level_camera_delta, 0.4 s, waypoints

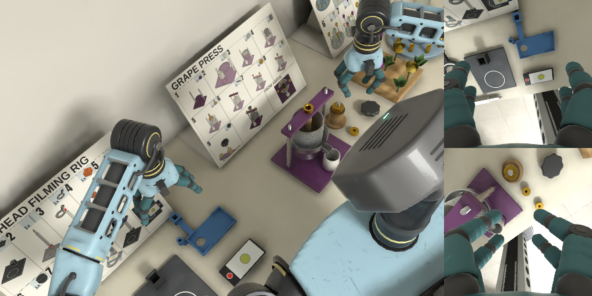R 244 794 701, -1 100 0, 100 1 9, 38, tips 18 -27 131, 19 27 131, -19 27 131, -19 -27 131. L -219 761 396, 0 100 0, 86 0 52, 112, tips 19 66 131, 19 -66 131, -19 -66 131, -19 66 131. Base. Camera 1014, -11 82 56, 99 13 0

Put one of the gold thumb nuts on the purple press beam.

R525644507500448500501t500500500i500500500m500500500r500500500 L500500500 B500500500
